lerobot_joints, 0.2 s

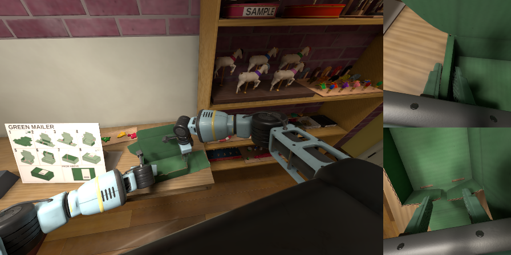R joints 87 22 -96 77 78 -74 -33, 517 -114 71, 3 1 -100, 100 1 3, 51. L joints 69 22 -94 90 13 -76 78, 536 102 26, 68 14 -72, -4 -97 -23, 20. Torso joints 501. Base. Camera 112 -26 633, 71 -23 -66, -30 -95 0
{"right_j1.pos": 87.0, "right_j2.pos": 21.8, "right_j3.pos": -96.4, "right_j4.pos": 77.0, "right_j5.pos": 77.7, "right_j6.pos": -74.4, "right_j7.pos": -32.8, "right_grip.pos": 47, "left_j1.pos": 69.1, "left_j2.pos": 21.6, "left_j3.pos": -94.0, "left_j4.pos": 89.6, "left_j5.pos": 13.5, "left_j6.pos": -75.7, "left_j7.pos": 77.8, "left_grip.pos": 18, "t1.pos": 500.8, "forward.pos": 0.0, "left.pos": 0.0, "turn_left.pos": 0.0}

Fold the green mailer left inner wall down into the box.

{"right_j1.pos": 86.8, "right_j2.pos": 21.7, "right_j3.pos": -96.5, "right_j4.pos": 76.4, "right_j5.pos": 78.7, "right_j6.pos": -75.1, "right_j7.pos": -33.4, "right_grip.pos": 44, "left_j1.pos": 68.1, "left_j2.pos": 21.1, "left_j3.pos": -95.4, "left_j4.pos": 87.6, "left_j5.pos": 9.3, "left_j6.pos": -76.3, "left_j7.pos": 80.2, "left_grip.pos": 15, "t1.pos": 498.1, "forward.pos": 0.0, "left.pos": 0.1, "turn_left.pos": 0.0}
